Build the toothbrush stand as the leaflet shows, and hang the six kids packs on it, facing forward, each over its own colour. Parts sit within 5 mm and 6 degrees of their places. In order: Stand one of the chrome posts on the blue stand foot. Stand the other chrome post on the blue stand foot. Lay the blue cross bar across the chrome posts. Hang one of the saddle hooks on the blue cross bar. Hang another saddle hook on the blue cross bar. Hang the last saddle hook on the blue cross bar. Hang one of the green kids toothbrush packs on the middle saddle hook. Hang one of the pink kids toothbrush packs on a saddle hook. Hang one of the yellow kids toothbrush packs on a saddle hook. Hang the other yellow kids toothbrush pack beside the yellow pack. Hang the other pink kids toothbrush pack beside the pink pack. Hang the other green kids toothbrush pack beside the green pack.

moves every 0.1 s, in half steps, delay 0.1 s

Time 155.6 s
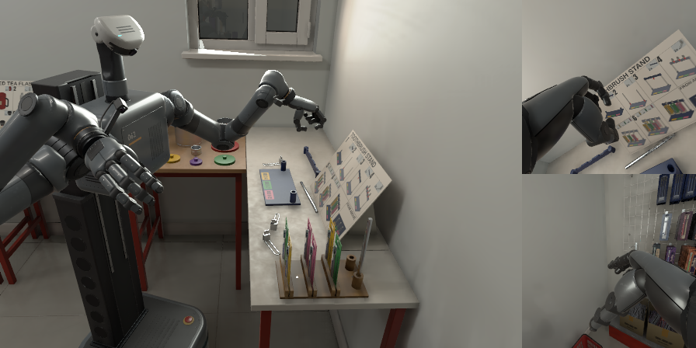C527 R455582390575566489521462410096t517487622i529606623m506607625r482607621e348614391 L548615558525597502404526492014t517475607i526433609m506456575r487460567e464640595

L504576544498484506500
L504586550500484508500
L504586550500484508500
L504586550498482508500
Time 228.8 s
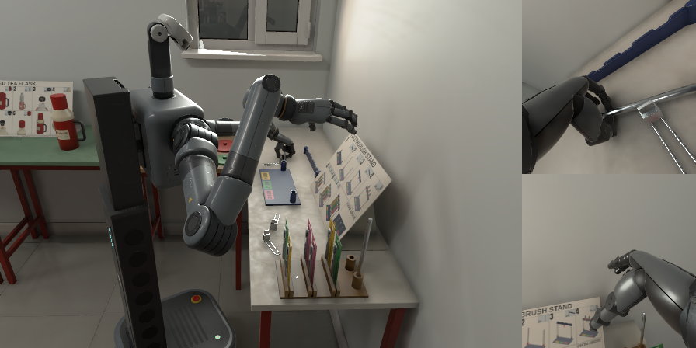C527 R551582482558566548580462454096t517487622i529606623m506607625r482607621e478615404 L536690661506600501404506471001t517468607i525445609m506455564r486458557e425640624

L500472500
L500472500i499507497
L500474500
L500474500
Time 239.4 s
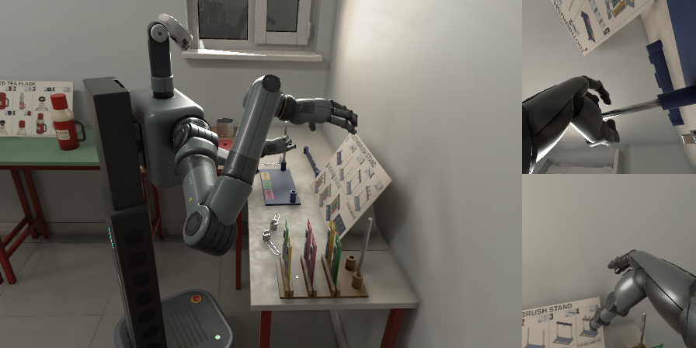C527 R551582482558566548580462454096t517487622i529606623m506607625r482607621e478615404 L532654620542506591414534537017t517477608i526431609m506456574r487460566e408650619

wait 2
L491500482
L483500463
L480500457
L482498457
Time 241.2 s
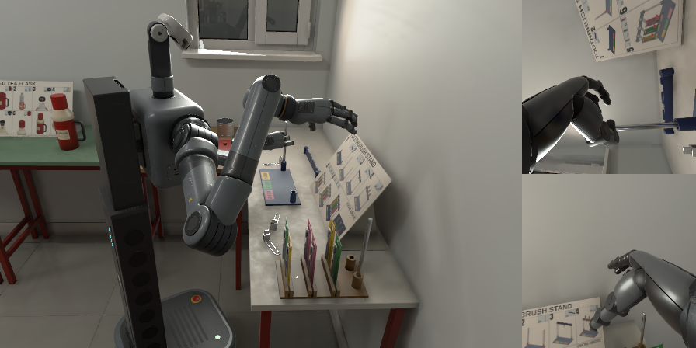C527 R551582482558566548580462454096t517487622i529606623m506607625r482607621e478614404 L527644603539529587411537528017t517477608i526431609m506457575r487460566e409656611

L509436474462498503500
L509436474462500501500
L509440474464500501500
L509442474462500499500
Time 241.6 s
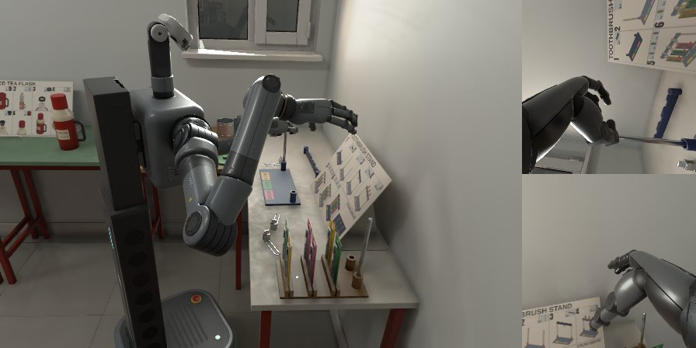C527 R551582482558566548580462454096t517487622i529606623m506607625r482607621e478615404 L529631598538553576411542516017t517477608i526431609m506457575r487460566e420658604

L509448474462500497500
L507454476462500497500e551494472
L507460478462500495500e544484494
L507466480464500495500e536482501
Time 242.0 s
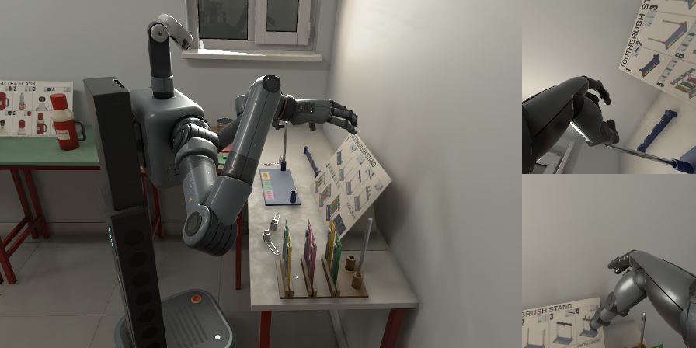C527 R551582482558566548580462454096t517487622i529606623m506607625r482607621e478615404 L531621592540572557411546503017t517477608i526431609m506457575r487460566e432658597

L507474484470500495500e526484505
L505482486478500495500e516486511
L502488490486500495500e508492508
L500492494490500498500
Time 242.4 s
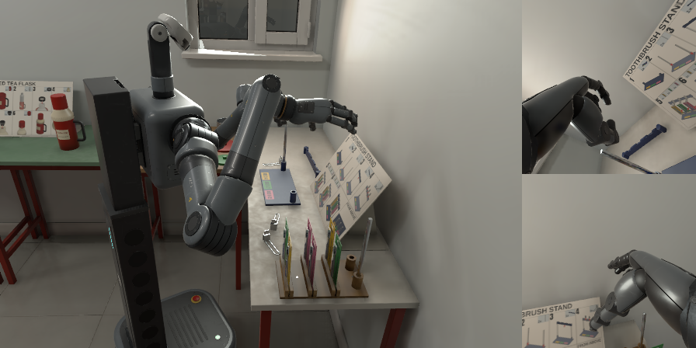C527 R551582482558566548580462454096t517487622i529606623m506607625r482607621e478614404 L532616587543580541413549494017t517477608i526431609m506457575r487460566e439654598

hold
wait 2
Lt500500501i500499502m500500501
L500500500t500506508i501492510m500499512
Lt499518514i502478515m500486533
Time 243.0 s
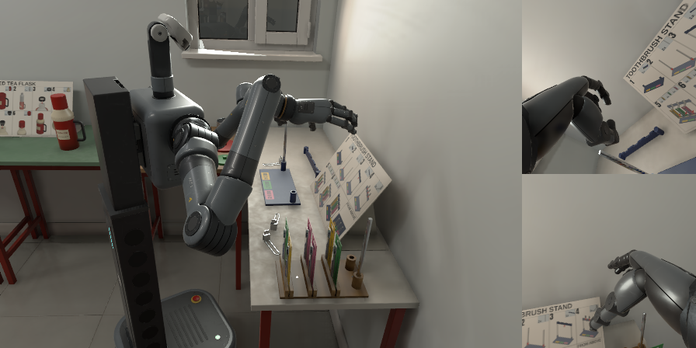C527 R551582482558566548580462454096t517487622i529606623m506607625r482607621e478615404 L532615587543581539413550492017t517477608i526430610m506457575r487460566e439654598

Lt500527513i502471511m500456545
Lt500528506i502477504m500442535
Lm500457515
Li501494498m500476501
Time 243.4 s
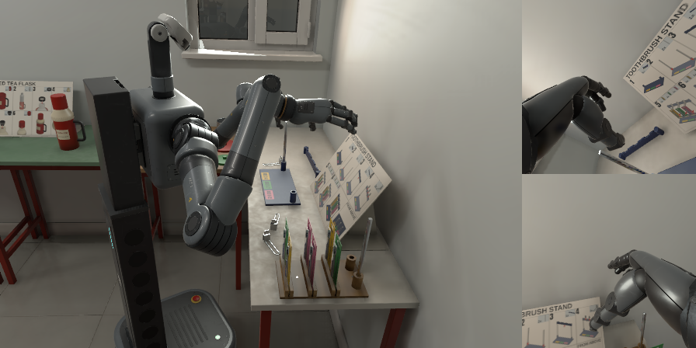C527 R551582482558566548580462454096t517487622i529606623m506607625r482607621e478615404 L532615587543581539413550492079t517504623i528400625m506418623r487460566e439654598

Lt500503499i500497499m500490499
hold
hold
L500496500t500492501i499507501m500504500
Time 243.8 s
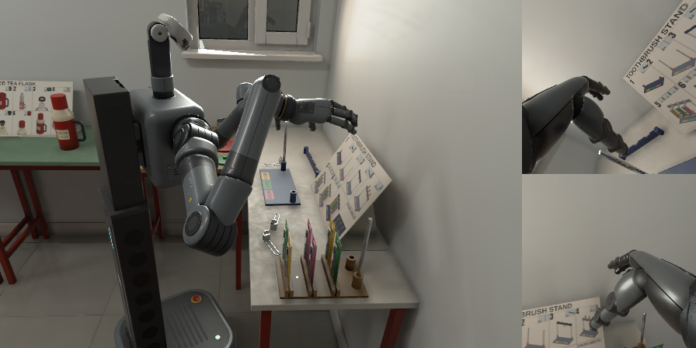C527 R551582482558566548580462454096t517487622i529606623m506607625r482607621e478615404 L532615587543581539413550492096t517512622i529394623m506394624r487460566e439654598

L500494500t500486501i499513501m500509500
Lt500484501i499514501m500512500
Lt500486500i499512500m500512500
Lt500486500i499512500m500512500
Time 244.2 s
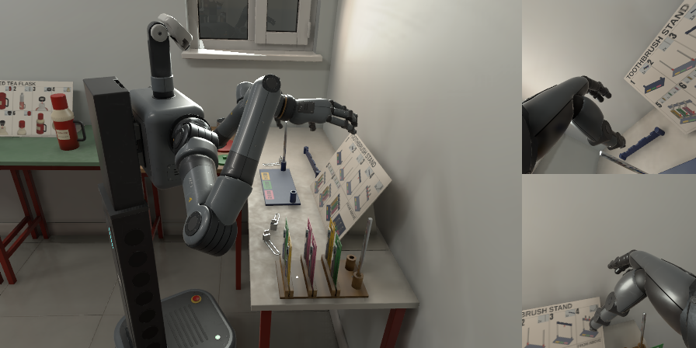C527 R551582482558566548580462454096t517487622i529606623m506607625r482607621e478615404 L532615587543581539413550492079t517499623i528407625m506402624r487460566e440654598

Lt500487500i499512500m500512500
Lt500494500i499510500m500512500
Lt500496500i500505500m500511500
Lt500498500i500503500m500505500 B499500497
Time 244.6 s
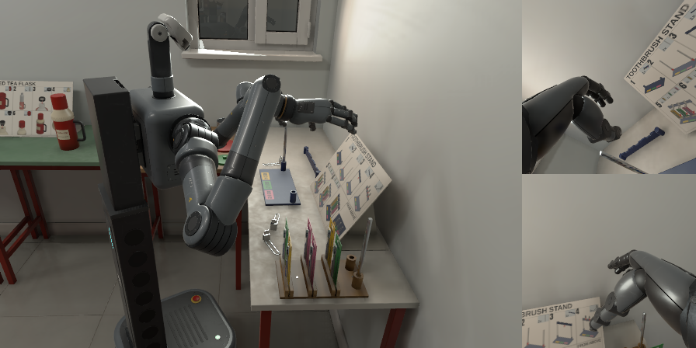C527 R551582482558566548580462454096t517487622i529606623m506607625r482607621e478615404 L532615587543581539413550492049t517485623i526421625m506417624r487460566e440654598

Lt500501500m500499500 B497500489
Lt500496500i500504500m500501500r500500499 B494500477
Lt500499500i500501500r500500501 B491500465
R496498494 L498498496500502498500t500497500i500501500r500500501 B488501455
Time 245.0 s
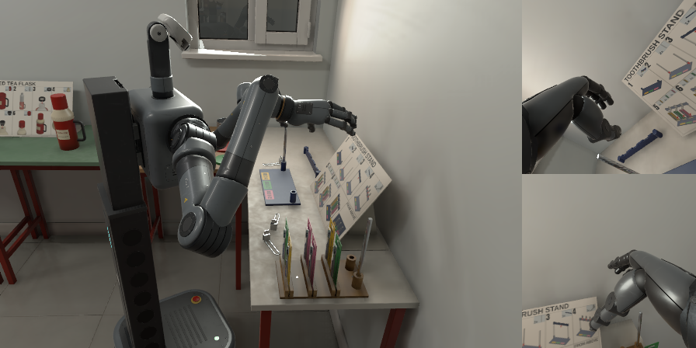C527 R549582478560566546579462452096t517487622i529606623m506607625r482607621e473614402 L534615583544582537413549495044t517484623i526425625m506422624r487460566e441654596

Re494496498 L500498496t500501500i500499500 B485501446
L500498498500500500500i500499500 B483501439
L498498498t500501500 B482501433
R498500500 B480501427
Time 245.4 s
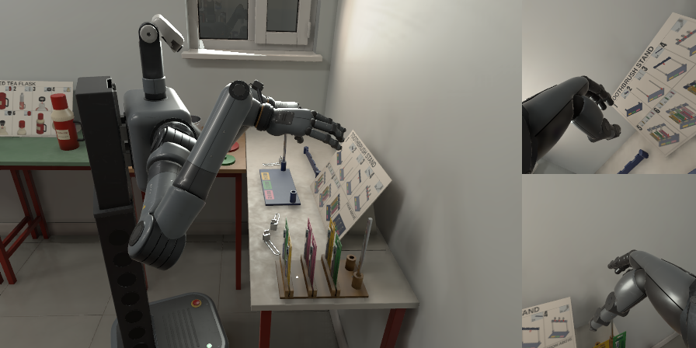C527 R536582455566566536571462440096t517487622i529606623m506607625r482607621e449614392 L538615561550581529414550509042t517482623i526425625m506424624r487460567e449654589

R498500498 B479502423
B478502420
B479502421
B479502424
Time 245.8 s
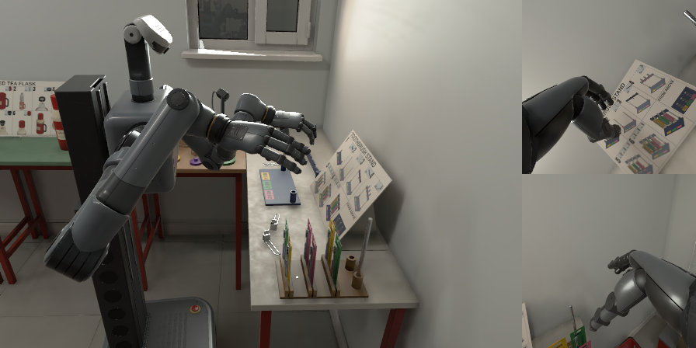C527 R511582425573566520555462426096t517487622i529606623m506607625r482607621e412614384 L538615528556581517418550529042t517483623i526425625m506424624r487460567e457654576

B480502427
B480502431
B482501437
B485501446
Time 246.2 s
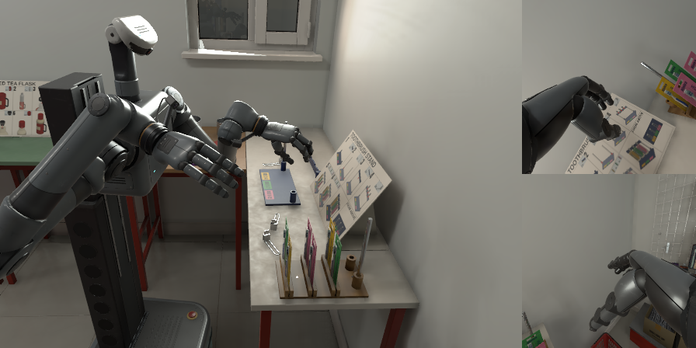C527 R481582402575566503537462415096t517487622i529606623m506607625r482607621e375614385 L530615496558581504427550546042t517483623i526425625m506424624r487460567e463654561

R504500502 B487501453
B490501462
R504500502 B492501472
L502500502 B495501483
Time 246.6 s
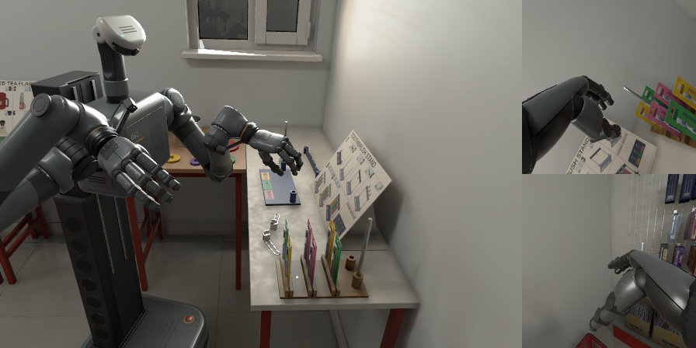C527 R459582391575566492524462411096t517487622i529606623m506607625r482607621e352614390 L521614477558581496434550557042t517483623i526425625m506424624r487460567e464654551

R504500502 L502500504
hold
hold
hold
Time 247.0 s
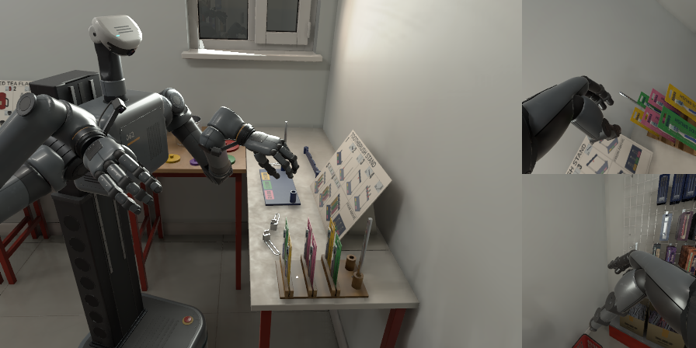C527 R455582390575566490521462410096t517487622i529606623m506607625r482607621e347614391 L519614474558581494436550558042t517483623i526425625m506424624r487460567e464654550

hold
B500500500
L500500498
L504502492
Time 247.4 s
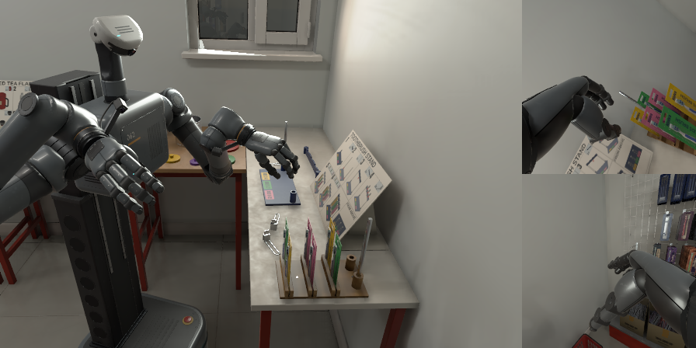C527 R455582390575566490521462410096t517487622i529606623m506607625r482607621e348614391 L519614474558581494436550558042t517483623i526425625m506424624r487460567e464654550

L511506482500500502500
L515510471502500506500e516486489
L522514457502502508500e525478485
L528516449502502508500e527474479
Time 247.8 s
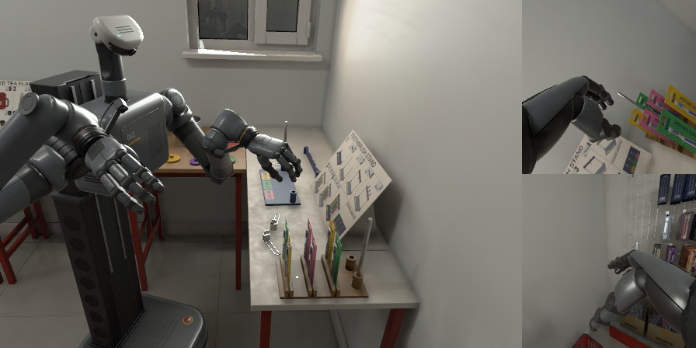C527 R455582390575566490521462410096t517487622i529606623m506607625r482607621e348614391 L521616471556583494435548559042t517483623i526425625m506424624r487460567e466652548

L532520441504500508500e529470471
L536522435504498510500e531464467
L541524433502496512500e531458465
L547524434502494512500e533452461
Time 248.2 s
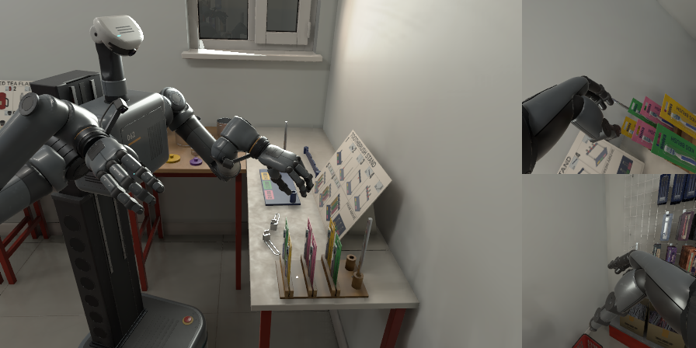C527 R455582390575566490521462410096t517487622i529606623m506607625r482607621e348614391 L528620458550587497432542560042t517483623i526425625m506424624r487460567e472646542

L550522436504492512500e534446459
L554518442502490512500e530440457
L558512448500486512500e526436457
L560508458500482512500e522434457
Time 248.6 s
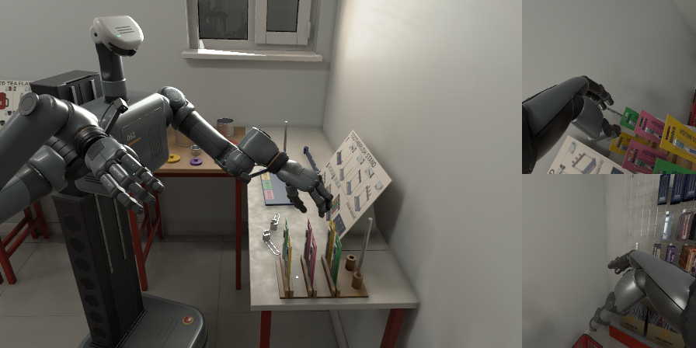C527 R455582390575566490521462410096t517487622i529606623m506607625r482607621e348614391 L538626443541591502425533557042t517483623i526425625m506424624r487460567e479634533

L561502466498478512500e518430455
L561496476494474508500e512434458
L561488486492472506500e506436460
L560482496490472506500e501438462
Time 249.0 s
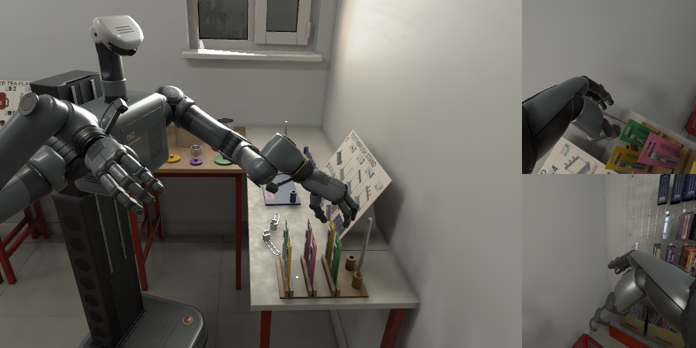C527 R455582390575566490521462410096t517487622i529606623m506607625r482607621e348614391 L551627436532595507414526543042t517483623i526425625m506424624r487460567e483619523

L558476504488470504500e499438464
L554470508488470500500e495440468
L548466514488472500500
L541466518488474500500
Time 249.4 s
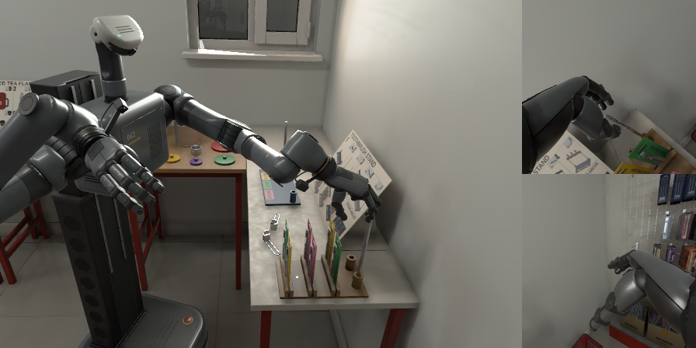C527 R455582390575566490521462410096t517487622i529606623m506607625r482607621e348614391 L563623436527596506406525521042t517483623i526425625m506424624r487460567e483605515

L533466519488476498500
L529468521490480496500
L523472519492484498500
L517478515494486498500
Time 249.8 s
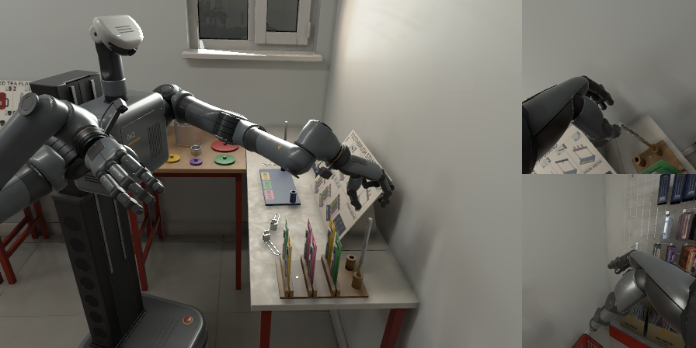C527 R455582390575566490521462410096t517487622i529606623m506607625r482607621e348614391 L571616439527596503404527502042t517483623i526425625m506424624r487460567e480596509

L510484508496492498500
L504492504498496498500
hold
hold
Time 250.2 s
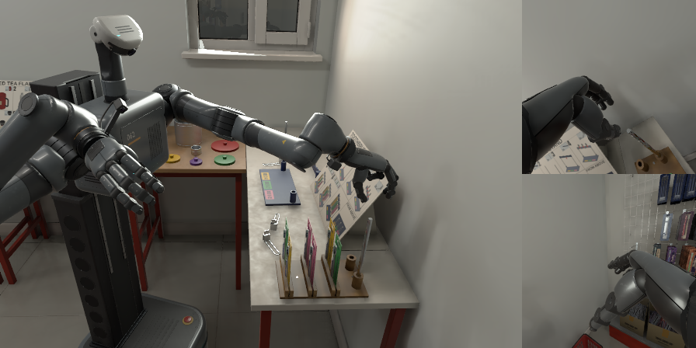C527 R455582390575566490521462410096t517487622i529606623m506607625r482607621e348614391 L574612441528596502404528495042t517483623i526425625m506424624r487460567e479593507

hold
hold
L498524500500502500500t500495500i500505500m500505500e513518515
L498548500e515532523
L500560500500502502500i500505500m500505500
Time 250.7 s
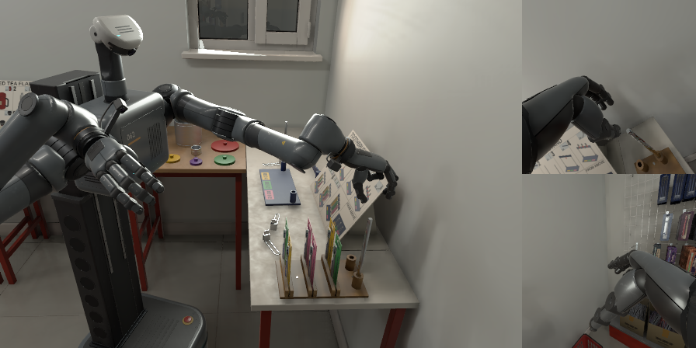C527 R455582390575566490521462410096t517487622i529606623m506607625r482607621e348614391 L573614441528596502404528495040t517482623i526426625m506425624r487460567e480594509

L500560498t500496500i499505500m500505500
L498558498500502500500i500505500m500505500
L498554500t500496500i499505500m500505500
L500554502t500496500i499506500m500505500
